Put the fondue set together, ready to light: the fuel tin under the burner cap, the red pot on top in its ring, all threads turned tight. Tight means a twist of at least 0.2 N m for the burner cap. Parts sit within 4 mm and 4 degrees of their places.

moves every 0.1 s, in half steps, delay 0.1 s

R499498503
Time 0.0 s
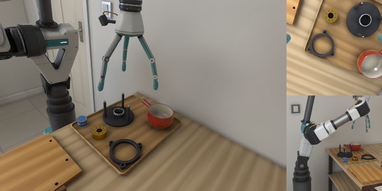C530 R493559374500600501575500566175t500404700i583548700m417548700e406503349

R488510507500498500500t500506500i495497500m505497500
R470528516498494501500t500512500i490494500m510494500
R447550525498488501500t500511500i490494500m510494500
R431568532498484501500t500511500i491495500m509495500
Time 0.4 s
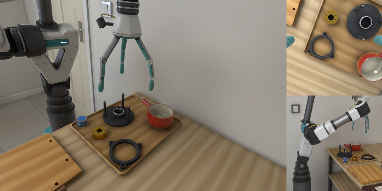C530 R489563376500600500573500569156t500416700i573542700m427542700e403504346

R419580537500480500500t500511500i490495500m510495500e443528455
R413584538500480500500t500511500i491495500m509495500
R410586540500480500500t500511500i491495500m509495500
R410588540501480502500t500511500i491494500m509494500
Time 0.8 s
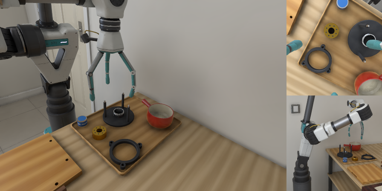C530 R476576381500600499565500576131t500428700i563536700m437536700e396507341

R412588539501480502500t500511500i491494500m509494500
R412588539501480502500t500511500i490494500m510494500e456538466
R412586539500480500500t500511500i490495500m510495500e456536473
R412586539500480500500t500511500i490495500m510495500
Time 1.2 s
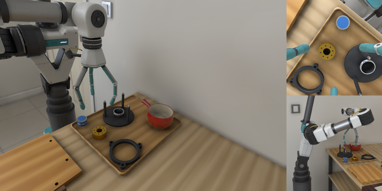C530 R459593388500600499555500584098t500446700i548528700m452528700e386515334

R417580536501480502500t500512500i490494500m510494500
R428570532501482502500t500512500i490494500m510494500
R450548525t500512500i490494500m510494500
R473526514500494500500t500505500i495497500m505497500
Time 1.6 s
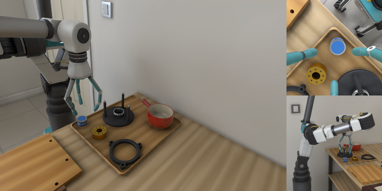C530 R447606393500600500546500589067t500462700i535520700m465520700e382521330

R491508508t500504500i495497500m505497500
Rt500505499i495497499m505497499
Rt500515497i483490496m517490496
Rt500503499i495497499m505497499
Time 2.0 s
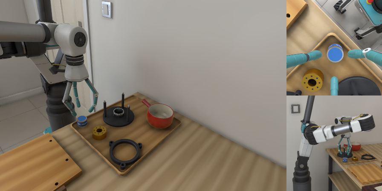C530 R445607393500600500545500589045t500472698i525515698m475515698e381522330

Rt500494501i504503501m496503501
hold
R502496503
hold
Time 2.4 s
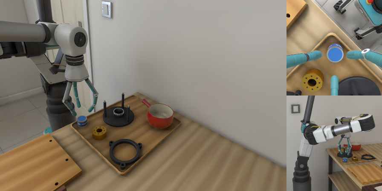C530 R445607393500600500545500589055t500466699i529517699m471517699e381522330

Ri501500500m499500500
R500496504
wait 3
R499506503
R499514503
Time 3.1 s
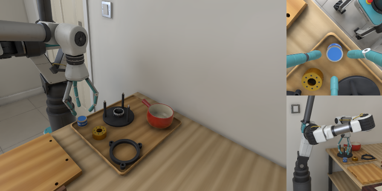C530 R445607394500600500545500589056t500466699i530517699m470517699e382521330

R499522510501498502500e504486507
R499524517501496502500e508410540
R498524513e505334581
R498520504500500500500e504304615
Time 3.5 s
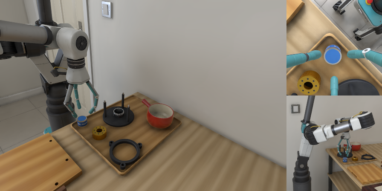C530 R445611395499600500544500590056t500466699i530517699m470517699e384510335

R497520499e511320631
R499520494e523350638
R501526495499502498500e540376648
R501534495t500501500e558402650
